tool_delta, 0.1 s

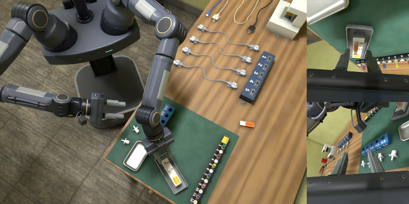R -141 935 387, 96 27 2, -20 76 -62, 44. L 27 1012 215, 27 85 -46, 87 0 50, 35. Camera 1084, -2 91 41, 100 2 0

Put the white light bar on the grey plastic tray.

R500500500500500500500 L489501459500500500525
